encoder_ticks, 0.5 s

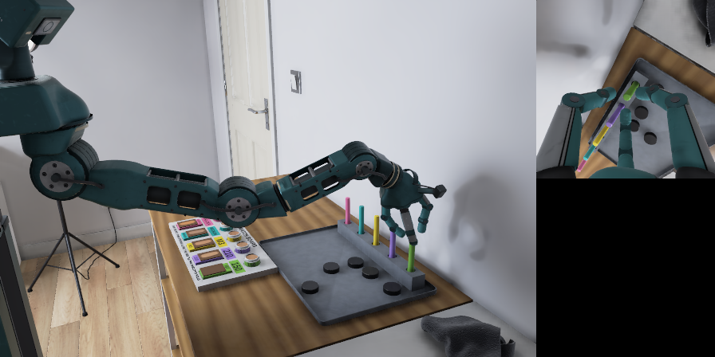R joints 15 67 46 14 -55 165, 786 -148 141, 32 0 -95, -95 2 -32, 34, tips 0 -25 153, 22 13 152, -22 13 153. Torso joints 535. Base. Camera 170 -941 618, 31 89 -32, 94 -34 -6
2214,2810,2566,2211,1419,3922,34,0,-25,153,22,13,152,-22,13,153,535,0,0,2048

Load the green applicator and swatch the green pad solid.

2213,2785,2482,2227,1511,3890,34,0,-25,153,22,13,152,-22,13,153,535,0,0,2048
